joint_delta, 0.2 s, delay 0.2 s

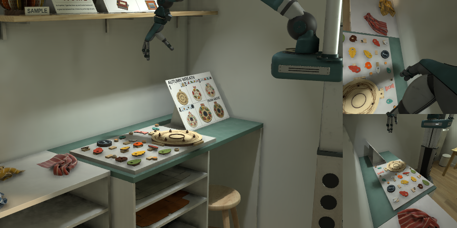R joints 4 45 71 48 -27, 690 -47 443, -31 -26 -92, 87 31 -38, 96, tips 15 -12 123, 21 106 124, 4 106 125. Torso joints 898. Base. Camera -126 1932 676, 35 -91 -24, -93 -36 0

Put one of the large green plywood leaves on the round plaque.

R500496500503500500t500500500i500500500m500500500 T454
